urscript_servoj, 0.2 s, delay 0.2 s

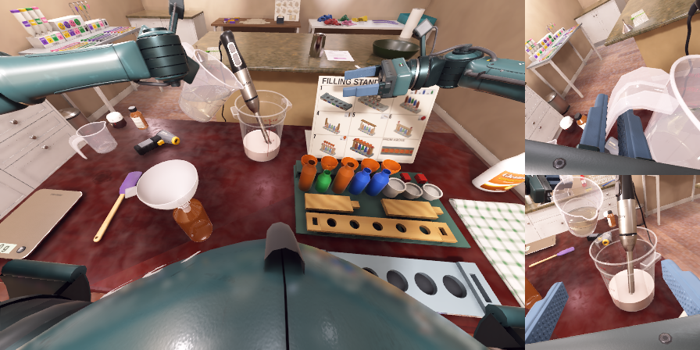R joints 104 47 -114 68 1 58 -90, 608 -177 321, 23 94 -27, 97 -24 0, 100. L joints 102 49 -94 111 -156 88 46, 604 281 367, 87 42 -26, 16 -74 -65, 12. Torso joints 492. Base. Head 5 50. Camera 107 7 516, 64 6 -76, 9 -100 0
servoj([1.8194, 0.8231, -1.9829, 1.1834, 0.0171, 1.0044, -1.5738]) # right
rq_move(23) # right
servoj([1.7773, 0.8523, -1.6424, 1.9398, -2.7177, 1.5441, 0.7959]) # left
rq_move(227) # left
set_torso([0.492])
set_base([0.000, 0.000, 0.0000])
set_head([0.0868, 0.8680])

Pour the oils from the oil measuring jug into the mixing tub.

servoj([1.8200, 0.8252, -1.9829, 1.1863, 0.0170, 1.0038, -1.5743]) # right
servoj([1.8193, 0.7428, -1.6759, 1.8896, -2.7262, 1.6210, 0.6737]) # left
rq_move(255) # left
set_base([0.000, 0.000, 0.0001])
